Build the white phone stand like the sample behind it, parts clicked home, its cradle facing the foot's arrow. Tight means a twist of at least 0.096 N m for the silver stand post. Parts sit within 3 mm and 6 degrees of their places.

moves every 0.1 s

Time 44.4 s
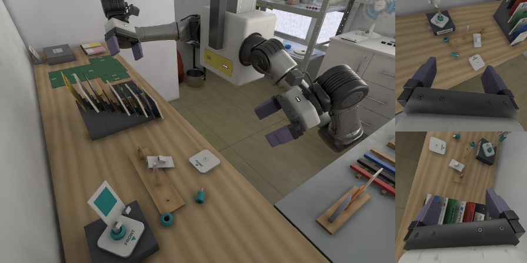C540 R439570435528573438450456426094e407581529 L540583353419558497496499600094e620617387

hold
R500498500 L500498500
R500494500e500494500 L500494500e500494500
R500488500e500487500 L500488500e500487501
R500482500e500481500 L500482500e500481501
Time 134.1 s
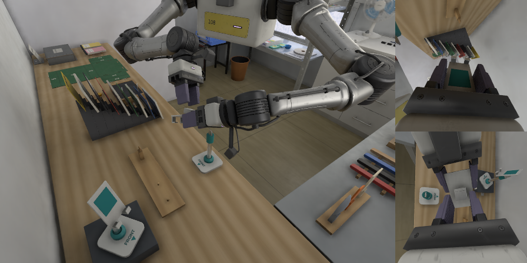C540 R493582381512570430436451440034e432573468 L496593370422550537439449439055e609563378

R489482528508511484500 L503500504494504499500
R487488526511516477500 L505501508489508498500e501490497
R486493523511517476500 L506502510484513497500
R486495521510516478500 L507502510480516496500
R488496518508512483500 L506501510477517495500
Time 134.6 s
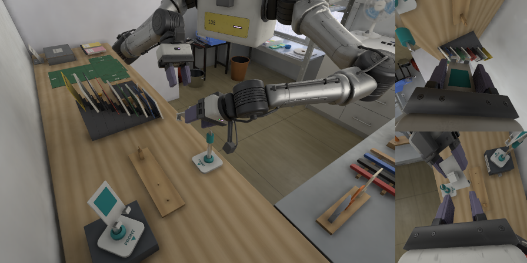C540 R486576395522576438411489456034e427578477 L498594374431562537428441465055e609559376

R491496514505507490500 L506501509477517495500
R495497507503503496500 L506501507477518496500
R498499502501501499500 L506501506476518496500
L505501506476518495500
L505500506477518495500
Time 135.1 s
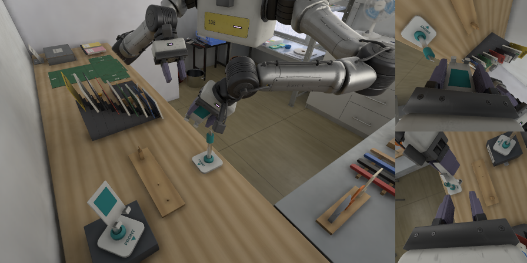C540 R484574399525576441408500462034e425580479 L501594378446580526419442513055e606553374

L505501506477518495500
L505501505476517496500
L505502504476517496500
L505503504477518495500e494491497
L504504505477518495500
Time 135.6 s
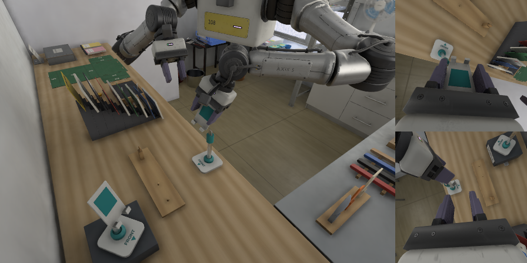C540 R484574399525577441408500462034e425580479 L504595381461592500430470564055e603549373

L503505504477517496500
L503509504480515496500
L503513503483513496500
L502516501490508498500
L500516501
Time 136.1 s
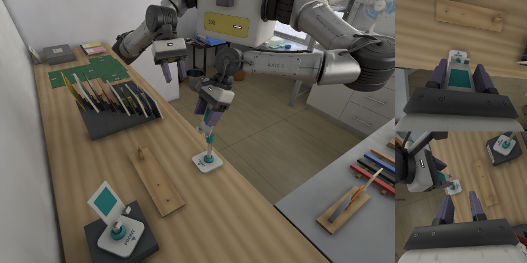C540 R484574399525577441408500461034e425580479 L506601383464591479448500586055e601550372

L500511500500500500500
hold
L500500500
hold
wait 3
L500501500
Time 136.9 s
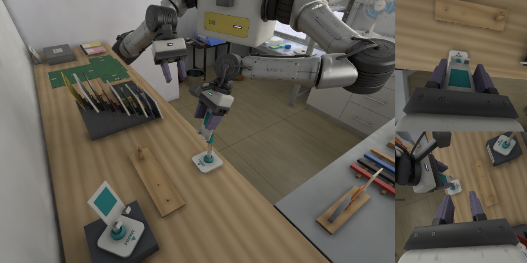C540 R484574399525576441408500461034e425580479 L506604383464591479448500586055e600552372

L500503500
L500505501
L500505501
L500505501
L500505500
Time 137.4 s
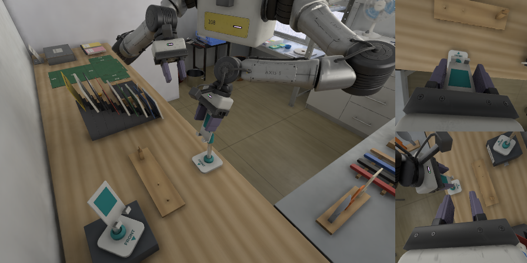C540 R484574399525576441408500461034e425580479 L506606383464591479448500586055e600553373

L500505500
L500505500
L500505500
L500505500
L500505500
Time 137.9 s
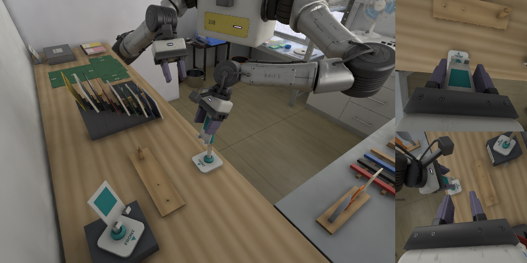C540 R484574399525576441408500461034e425580479 L506609383464591479448500586055e600554373

L500505500
L500505500
L500505500
L500505500
L500504500
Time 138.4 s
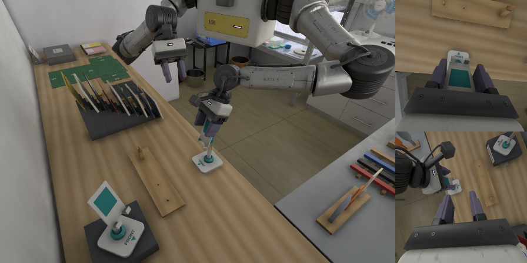C540 R484574399525576441408500461034e425580479 L506612383464591479448500586055e600556373

L500503500
hold
hold
L500504500
L499506500
L499509500
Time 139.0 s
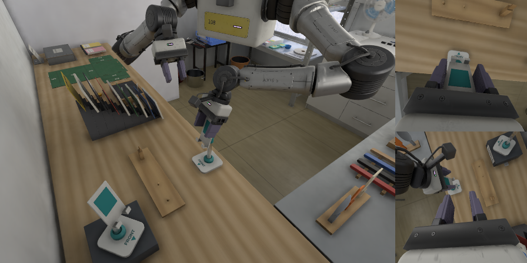C540 R484574398525576440408500461034e425580479 L505612383465591479448500586055e600556373

L499511500
L499513500
L499515499
L499516499
L499518500
hold
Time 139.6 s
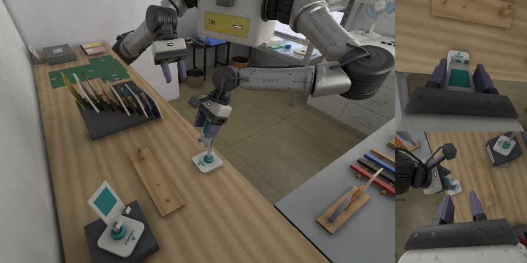C540 R484574398525576440408500461034e425580480 L505613383465591479448500586055e599556373

L499517500
L499514500
L500510500
L500506500
L500503501
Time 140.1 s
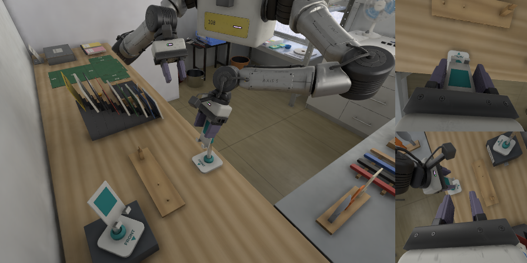C540 R484574399525576441408500462034e425580479 L505613383465591479448500586055e599556373

L500501501
L500499500
hold
L500499500
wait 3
L500497500
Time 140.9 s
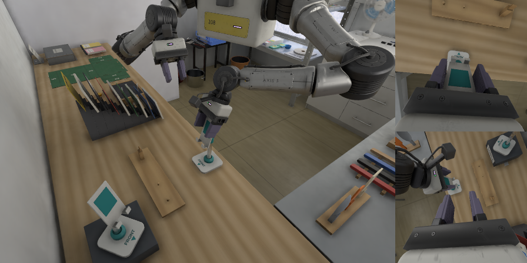C540 R484574399525576441408500461034e425580479 L506612383464591478448500586055e600556373

hold
L500497500
hold
hold
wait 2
L500500500
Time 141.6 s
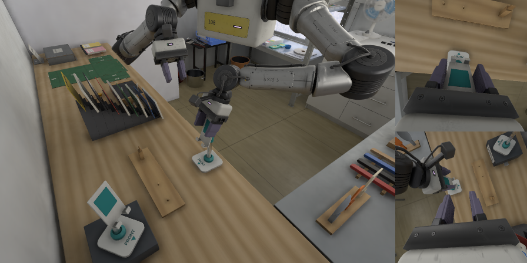C540 R484574399525576441408500461034e425580479 L506612383464591479448500586055e600556373

L500502500500500500521
hold
hold
hold
hold
